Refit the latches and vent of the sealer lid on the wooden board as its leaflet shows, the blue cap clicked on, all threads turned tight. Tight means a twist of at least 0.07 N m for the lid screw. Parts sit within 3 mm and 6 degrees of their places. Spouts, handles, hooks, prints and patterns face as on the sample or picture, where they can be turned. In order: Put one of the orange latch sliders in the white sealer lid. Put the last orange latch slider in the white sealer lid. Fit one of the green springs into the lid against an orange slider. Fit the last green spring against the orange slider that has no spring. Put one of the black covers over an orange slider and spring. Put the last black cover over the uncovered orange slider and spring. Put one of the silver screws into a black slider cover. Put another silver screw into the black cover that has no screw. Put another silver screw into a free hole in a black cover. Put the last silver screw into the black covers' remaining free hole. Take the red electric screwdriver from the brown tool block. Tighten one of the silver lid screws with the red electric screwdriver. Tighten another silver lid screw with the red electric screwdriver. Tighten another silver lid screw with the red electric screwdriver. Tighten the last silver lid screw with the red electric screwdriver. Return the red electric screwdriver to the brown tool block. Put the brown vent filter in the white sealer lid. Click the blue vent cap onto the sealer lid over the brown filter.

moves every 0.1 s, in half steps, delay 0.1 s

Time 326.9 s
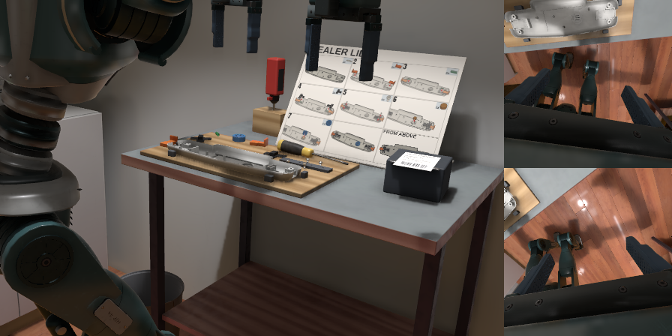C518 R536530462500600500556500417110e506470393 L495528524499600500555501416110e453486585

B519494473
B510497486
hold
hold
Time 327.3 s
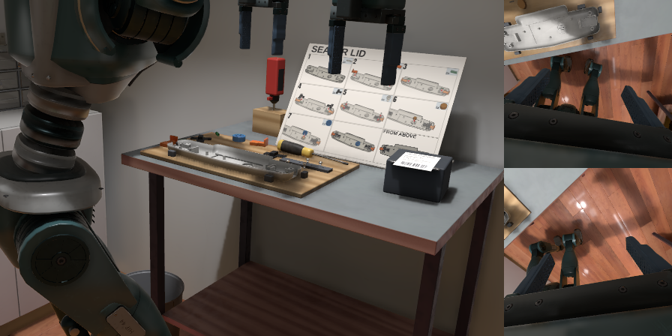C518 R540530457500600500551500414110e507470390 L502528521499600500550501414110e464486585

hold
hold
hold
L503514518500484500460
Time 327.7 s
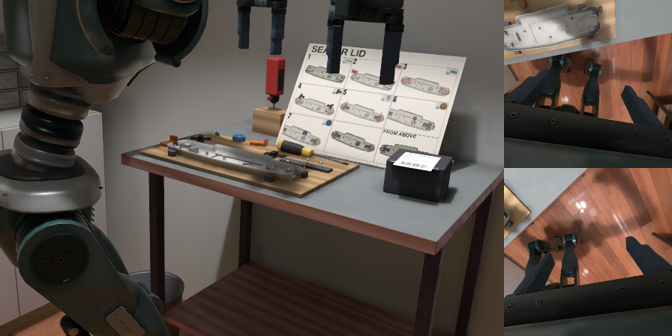C518 R539530458500600500551500414110e507470390 L502528522500600500552500414109e464486585

L505530538500466500460
L508546559500448500460
L512554573500436500460
L511560580500430500460
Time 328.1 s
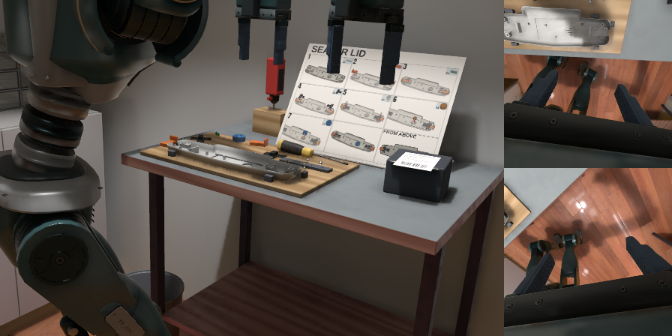C518 R539530458500600500551500414110e507470390 L504537533499600500578501437078e459491593

L511562580500428500460
L511562580500428500500
L511560580500428500500
L511560580500428500500
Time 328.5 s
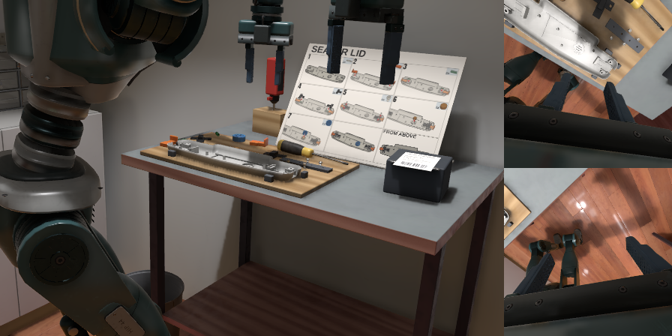C518 R539530458500600500551500414110e507470390 L506552553499600500600501494039e451498601

L511562580500428500500
L511562580501428498500e467520524
L511560580501428498500
L511558580500428500500
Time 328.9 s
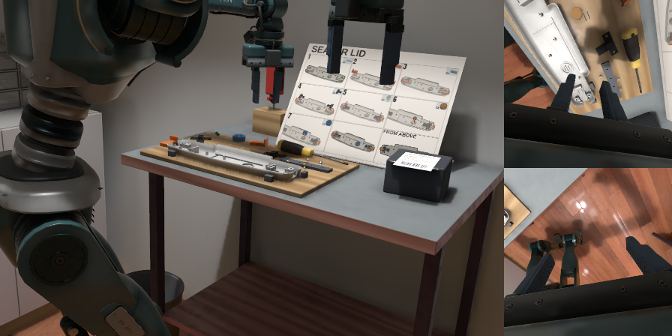C518 R539530458500600500551500414110e507470390 L509564568500600500591500541038e444503607

L511562580500428500500
L511562580501428498500
L511560580501430498500
L510558579500438500500
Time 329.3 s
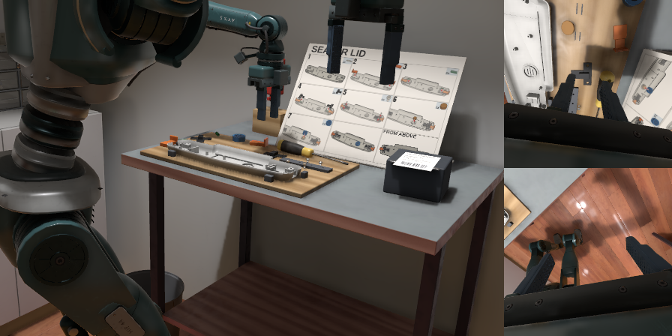C518 R539530458500600500551500414110e507470390 L511578586500600500556500583038e440510609

L509556576500450500500
L508544565501472498500
L507532548501490498500
L502516525
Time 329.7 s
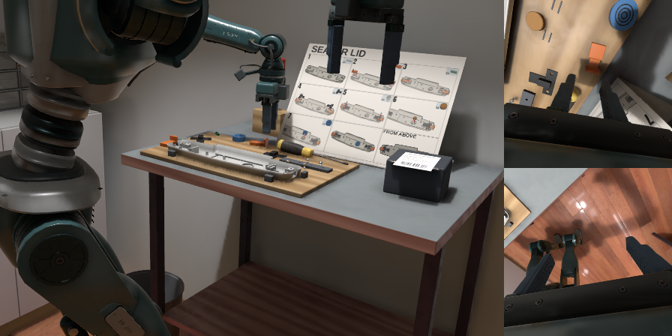C518 R539530458500600500551500414110e507470390 L513588600500600500534500594038e440515608

L502504507
hold
hold
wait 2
L498510493
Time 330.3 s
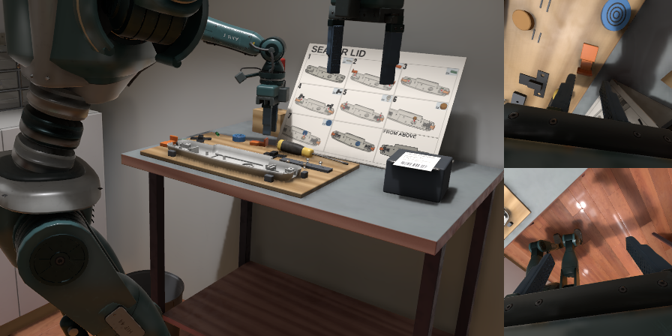C518 R539530458500600500551500414110e507470390 L513588601500600500535500594038e440515608

L496522489
L496530492
L500526497
L501516498
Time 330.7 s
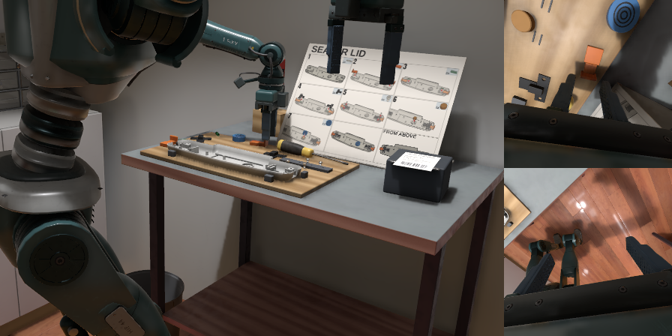C518 R539530458500600500551500414110e507470390 L512593599500600500535500594038e441518608

L500506500
hold
L500500500500500500461
L500500500
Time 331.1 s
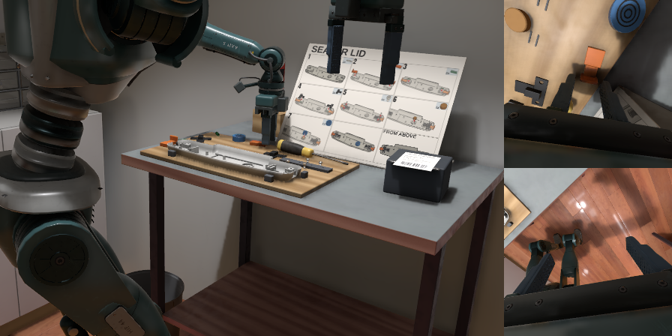C518 R539530458500600500551500414110e507470390 L513594599500600500535500594037e441518608

hold
hold
hold
hold
L500480500
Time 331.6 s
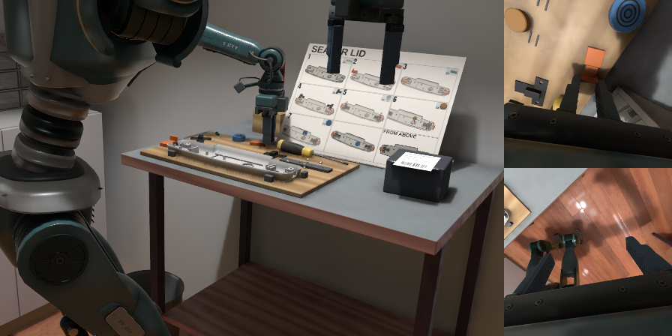C518 R539530458500600500551500414110e507470390 L513594599500600500535500594024e441518608

L500460497
L501446480500502500500
L502446460500506500500
L504464433500510500500
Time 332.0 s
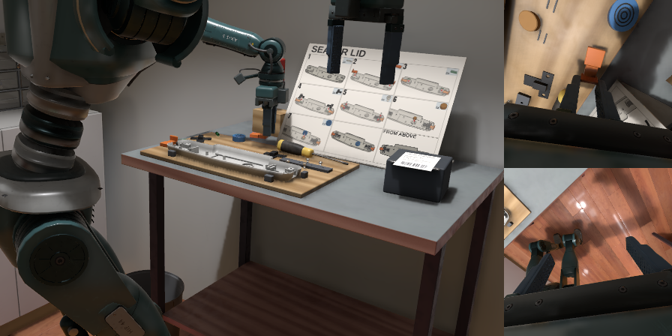C518 R539530458500600500551500414110e507470390 L513586596500600500536500593024e440514609

L507486411499514502500
L507498401500514503500e536494478
L508500400500514500500e538492477
L507502401500514500500e538502474
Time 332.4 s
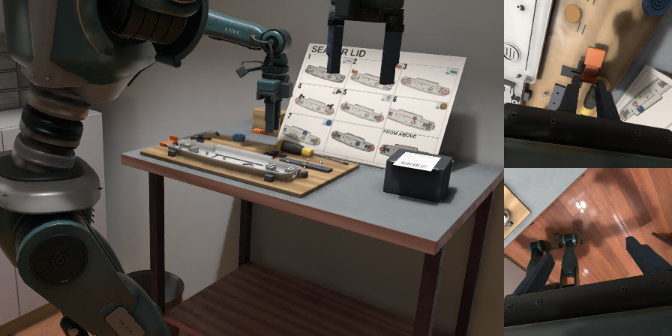C518 R539530458500600500551500414110e507470390 L514582577500600500545500589024e447512605

L506502403500514500500e541506469
L507500401500514500500e541504467
L507502401500514500500e546502461
L506508406497512500500
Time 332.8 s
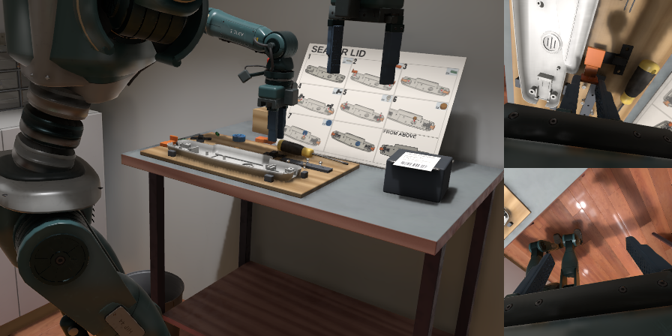C518 R539530458500600500551500414110e507470390 L515583556500600501554500584024e457513597

L506516416497508500500
L504522436500504500500
L502524457
L501516477
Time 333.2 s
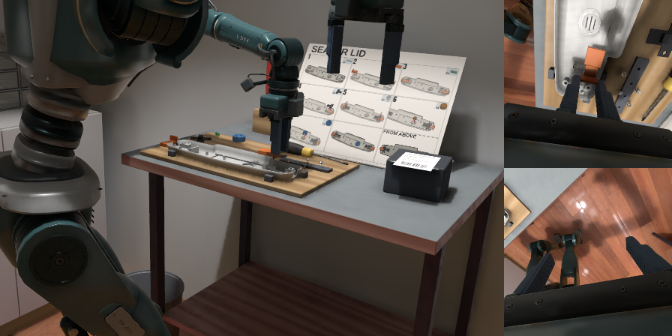C518 R539530458500600500551500414110e507470390 L516586539500600500559500581024e463516589

hold
hold
hold
hold
L513500490
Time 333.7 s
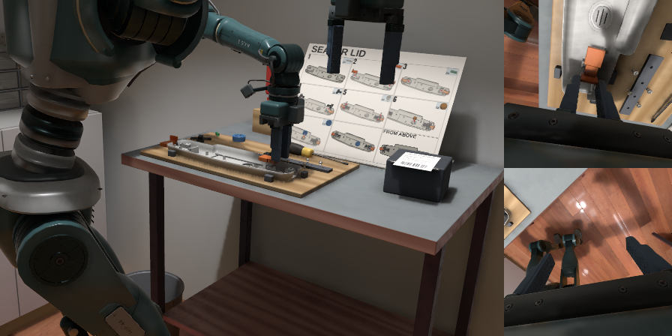C518 R539530458500600500551500414110e507470390 L516588537500600500558500581024e464516589

L528500479
L537502471
L541502469
L537502471498498499500
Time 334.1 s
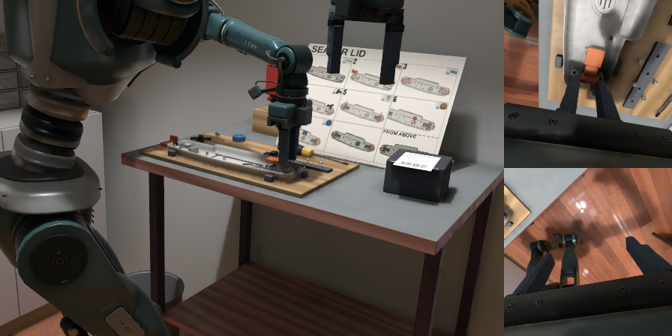C518 R539530458500600500551500414110e507470390 L523588533499600500559500581024e469517581

L529504478
L516504487
L505500497
hold
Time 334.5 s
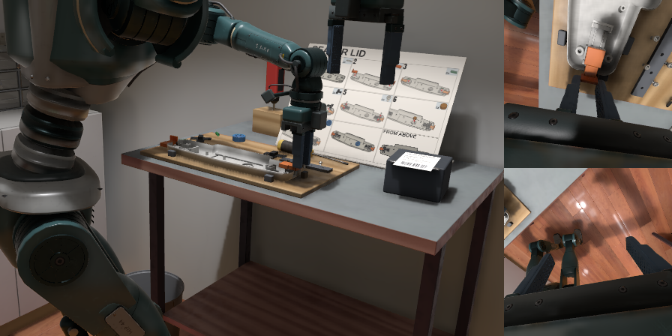C518 R539530458500600500551500414110e507470390 L528589529500600500558500582024e471518577

hold
hold
L500506500
L500510500
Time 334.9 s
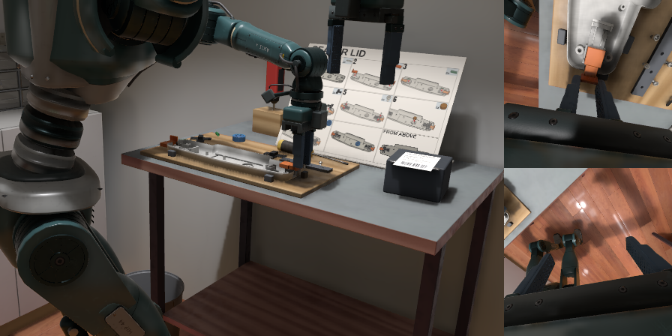C518 R539530458500600500551500414110e507470390 L528589529500600500558500582024e471518577

L500512500
L500512500
L500512500
L500512500
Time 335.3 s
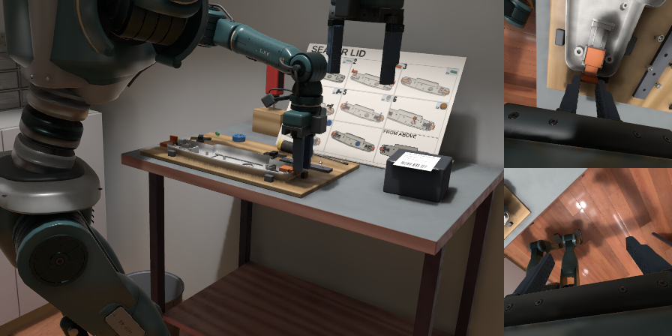C518 R539530458500600500551500414110e507470390 L528591529500600500558500582024e471520576

L500512500
L500510500
hold
hold
hold
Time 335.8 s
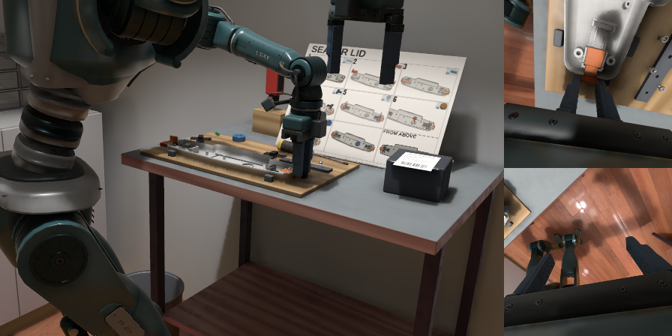C518 R539530458500600500551500414110e507470390 L528593529500600500558500582024e471521576

L501502498500500500510
L501502498500500500507
hold
hold
L500498500
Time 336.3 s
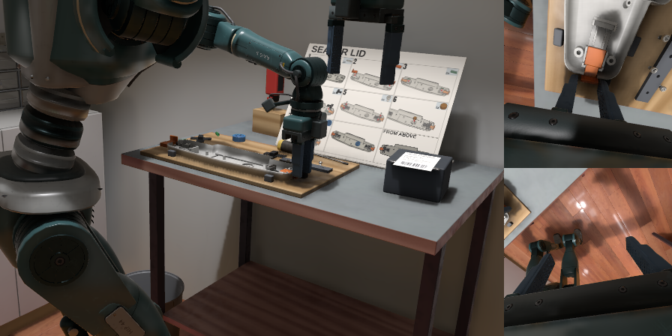C518 R539530458500600500551500414110e507470390 L528593529500600500558500582031e472521576

hold
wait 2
L500478500
L496456505500502500507
L478448520500514500500
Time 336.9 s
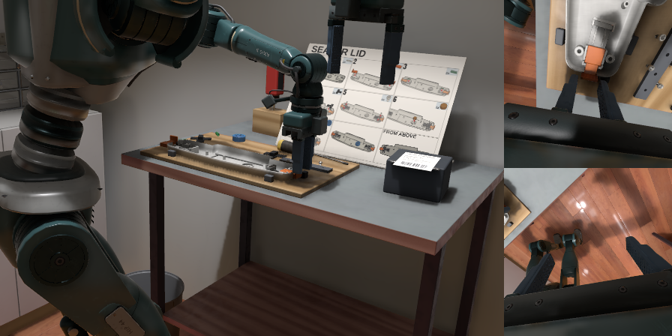C518 R539530458500600500551500414110e507470390 L527587530500600500559500580036e471518577

L457454539500526500500
L438474558500538500500
L425492568500544500500
L420500574502546501500
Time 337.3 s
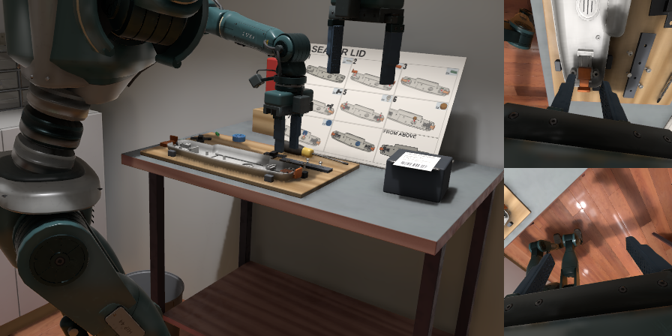C518 R539530458500600500551500414110e507470390 L515582540501600500577500564038e461513592

L420500574502548501500
L421502572500548503500
L421502572500548503500
L420502574500548500500
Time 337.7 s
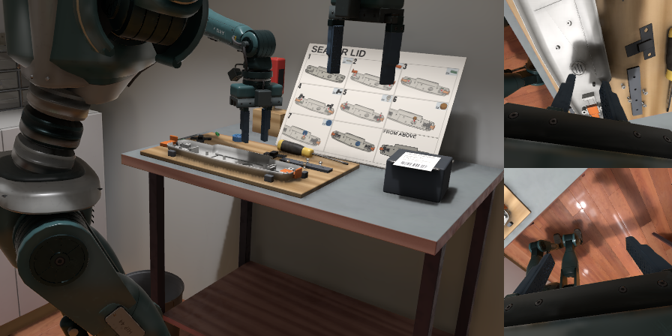C518 R539530458500600500551500414110e507470390 L498582556500600500595500532038e444511607

L420500574500548500500e406482546
L421500572502548501500
L422500571502546501500
L421500572502546501500
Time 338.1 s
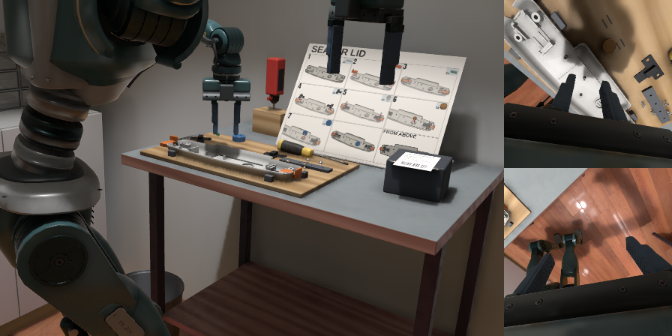C518 R539530458500600500551500414110e507470390 L480582572501600500600499497038e421509616

L420500574502548501500
L418502572500548503500
L421502572500548503500
L426508569500542500500
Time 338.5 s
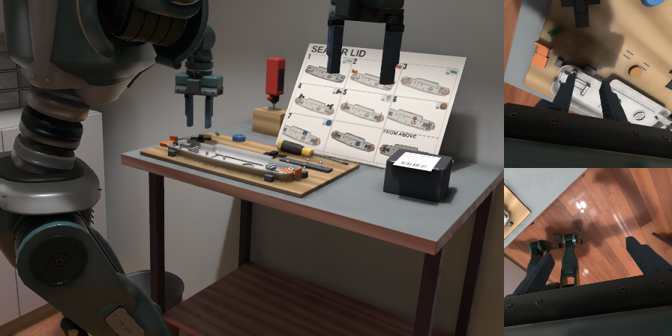C518 R539530458500600500551500414110e507470390 L463582588500600500592500462038e396508618

L430514564500532500500e409498484
L445522550502518501500
L463524534502508501500
L480518517
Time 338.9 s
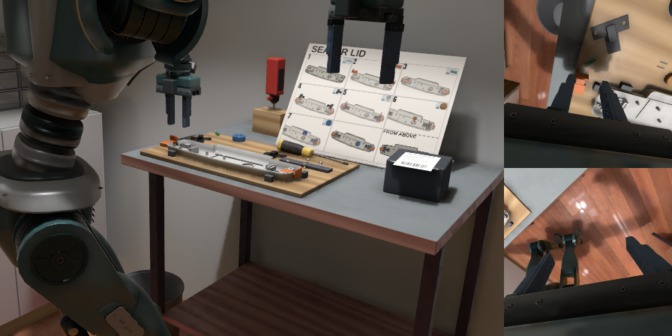C518 R539530458500600500551500414110e507470390 L451586599500600500585500448038e381509614

hold
L500500500
hold
L500502500
L502516494500502500500
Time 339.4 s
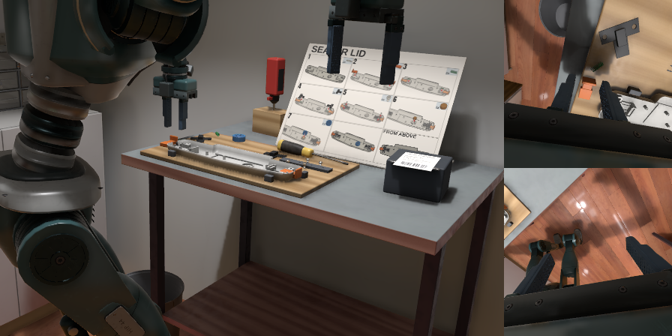C518 R539530458500600500551500414110e507470390 L450587600500600500585500447038e380509614

L505530491500506500500
L502534494
L501530498
L500518500
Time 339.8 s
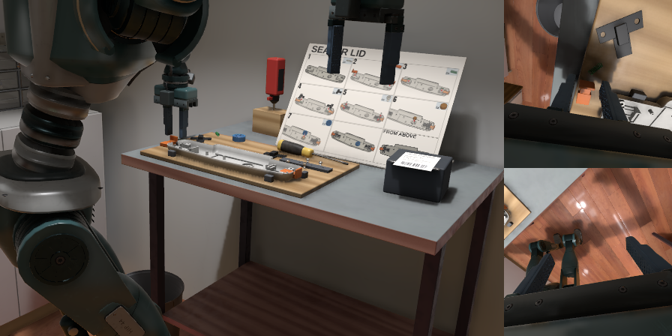C518 R539530458500600500551500414110e507470390 L451594599500600500584500445038e383510615

hold
hold
L500500500500500500462
hold
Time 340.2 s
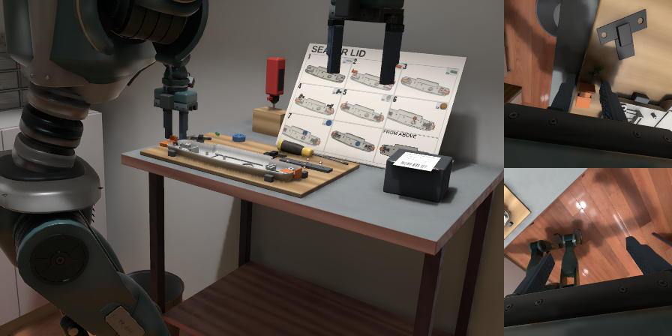C518 R539530458500600500551500414110e507470390 L451595599500600500584500445036e383510615

hold
hold
hold
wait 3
L500478500
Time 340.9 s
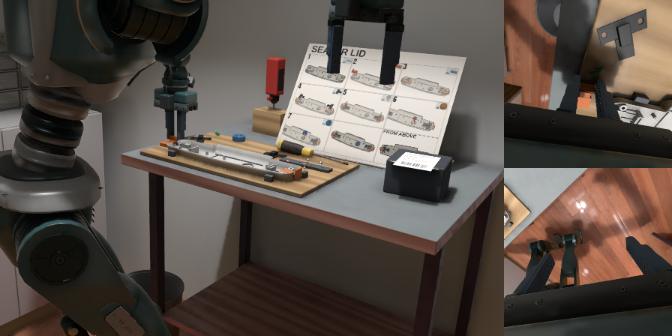C518 R539530458500600500551500414110e507470390 L451595599500600500584500445024e383510615

L501456498500496500500
L499448492500474500500
L497454485500450500500
L498468480500436500500
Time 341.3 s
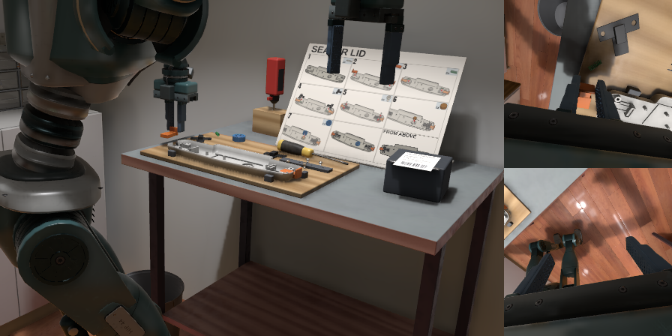C518 R539530458500600500551500414110e507470390 L451586597500600500590500457024e380509614

L500482479498432499500
L498492477498430499500
L498498477500428500500
L498500477499428502500e512498505
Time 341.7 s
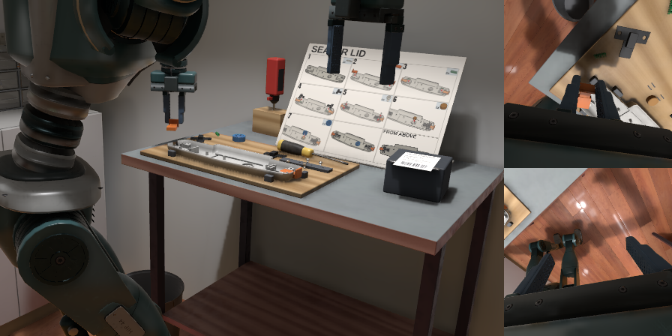C518 R539530458500600500551500414110e507470390 L450582593500600500600500507024e381509614

L498500477500428500500e507494504
L498500477498428499500
L498504477498430499500
L500510482500436500500
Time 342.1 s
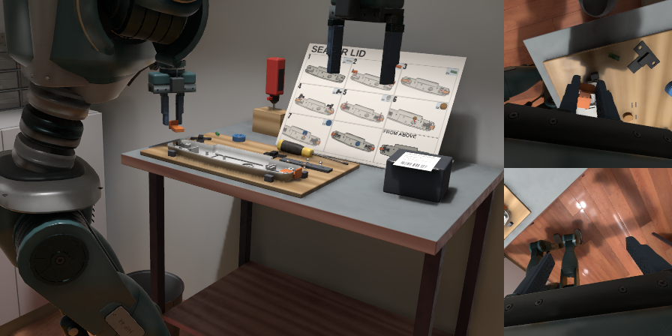C518 R539530458500600500551500414110e507470390 L450582588500600500582500558024e382509615

L500514484500446500500
L499522489500468500500
L498526496500488500500
L500518500
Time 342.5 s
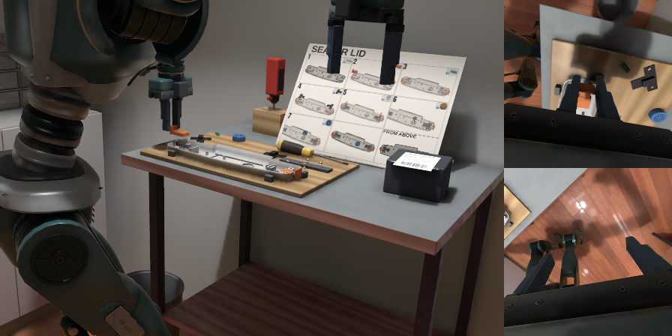C518 R539530458500600500551500414110e507470390 L449586585500600500559500581024e384510615

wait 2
L500500500
hold
L498504499500502500500
L498508499
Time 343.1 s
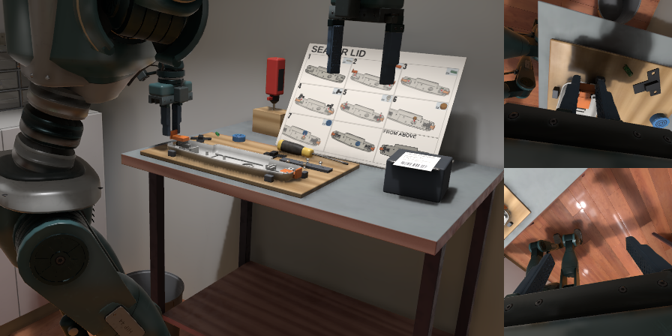C518 R539530458500600500551500414110e507470390 L450588585500600500559500581024e384510615

L498510499500502500500
L500510500
L500512500
L500512500
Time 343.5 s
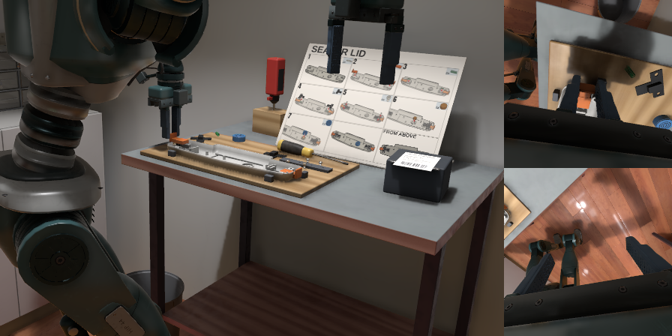C518 R539530458500600500551500414110e507470390 L449590585500600500560500580024e385511616

L500510500
L500510500
L500512500
L500510500
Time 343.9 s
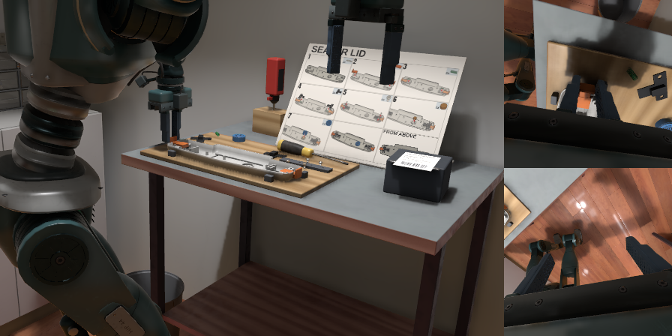C518 R539530458500600500551500414110e507470390 L449593585500600500560500580024e386512616

hold
L500502500
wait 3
L499502502500500500510
L499500502500500500507
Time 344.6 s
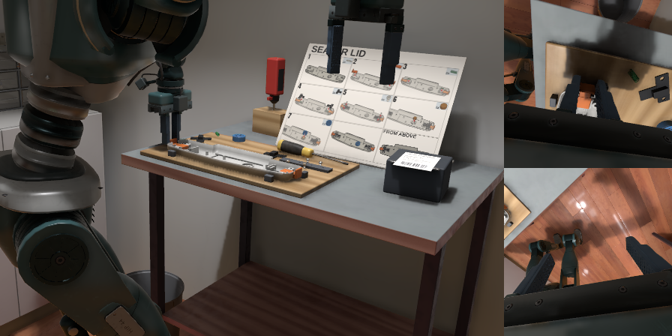C518 R539530458500600500551500414110e507470390 L449593585500600500560500580024e386512616

hold
hold
L500500500
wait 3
L500482500
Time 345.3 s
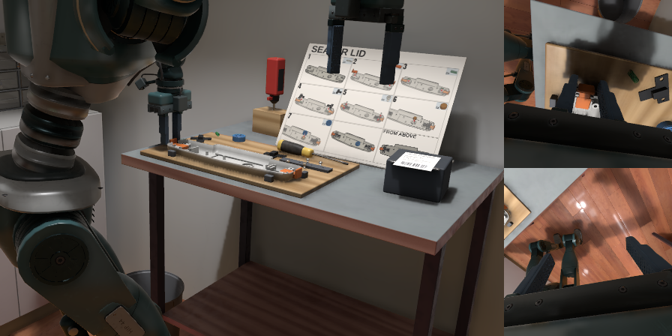C518 R539530458500600500551500414110e507470390 L449593585500600500560500580031e386512616

L500464500500498500500
L502452507500482500500
L504452514500464500489
L506468521500450500500
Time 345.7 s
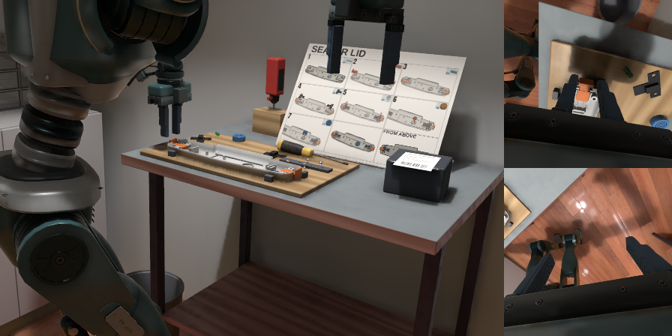C518 R539530458500600500551500414110e507470390 L449585586500600500552500585031e382510615

L507486526500442500500
L510496529499438502500
L510504532499438502500e505492504
L512516539500444500500
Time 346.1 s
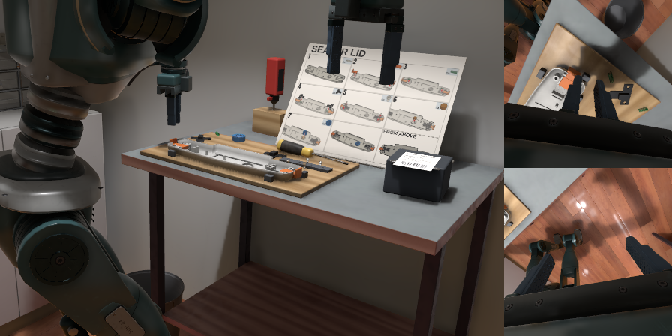C518 R539530458500600500551500414110e507470390 L451582592500600500511501599020e382509615

L514526546501456498500
L512532542500474500500
L510528532
L506516518
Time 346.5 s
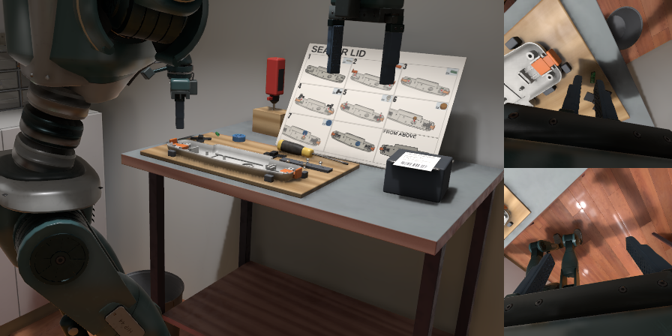C518 R539530458500600500551500414110e507470390 L454588601500600499483501599020e384510615

L500506506
hold
hold
hold
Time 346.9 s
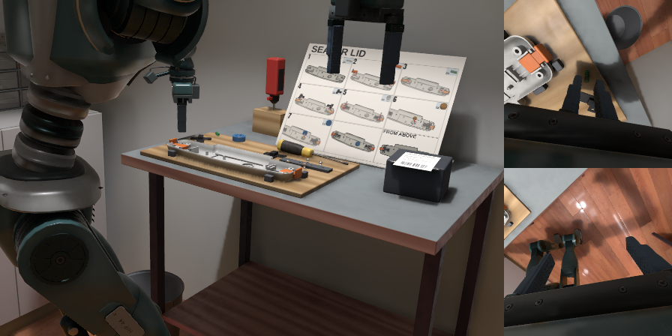C518 R539530458500600500551500414110e507470390 L454589602500600500483500599020e384510615

hold
L501506498500488500500
L503514500500478500500
L503520500500476500500
L503524500500480500500
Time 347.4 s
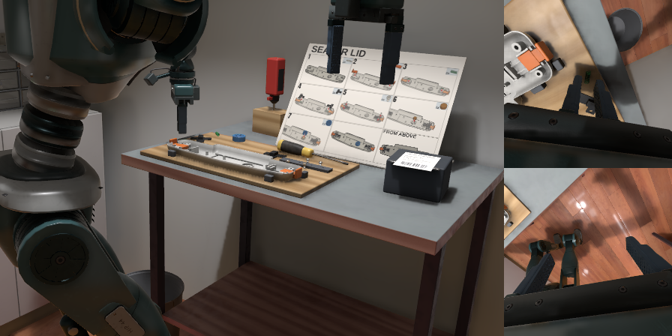C518 R539530458500600500551500414110e507470390 L455591602500600500473500596020e386510616

L500526500500488500500
L500524500
L500514500
hold
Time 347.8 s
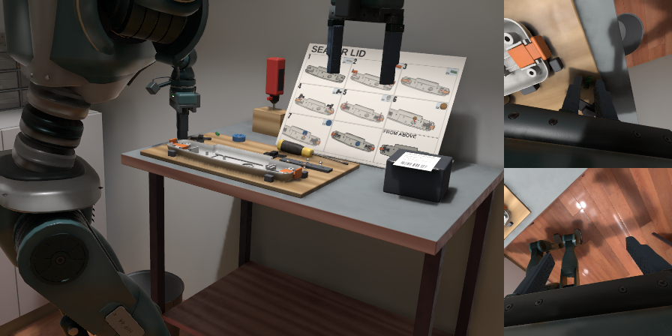C518 R539530458500600500551500414110e507470390 L455597602500600500466500594020e387512616

L500500500
L500500500501500498497
hold
L500500500500500500497
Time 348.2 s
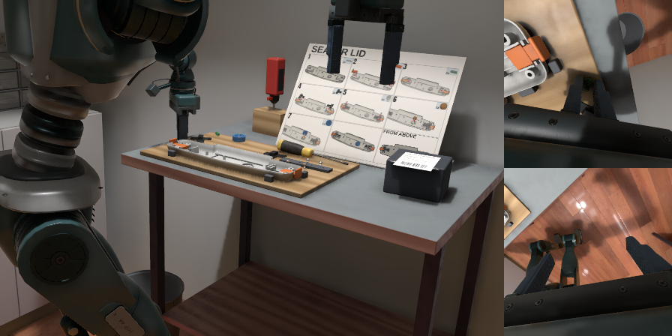C518 R539530458500600500551500414110e507470390 L455597602500600500466500594017e387512616

hold
L500500500500500500497
hold
L500500500500500500497
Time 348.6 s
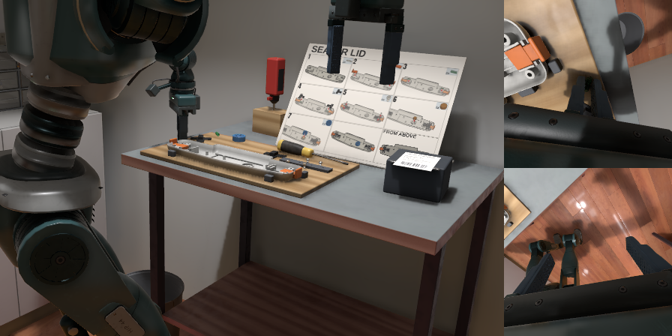C518 R539530458500600500551500414110e507470390 L455597602500600500466500594011e387512616

hold
hold
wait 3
L500478500
L501454498500504500500
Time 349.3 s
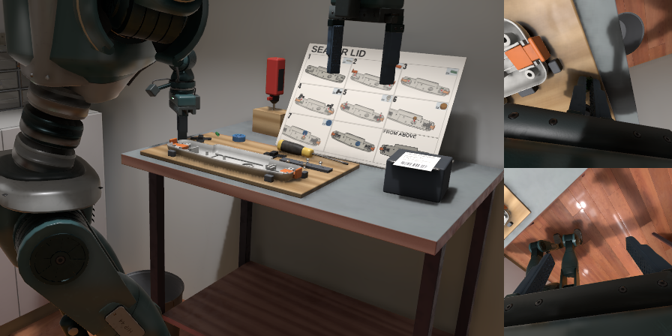C518 R539530458500600500551500414110e507470390 L455595602500600500466500594008e386511616

L506446487502522494500
L509450471502544488500
L514468462503558484500
L516488456503566481500
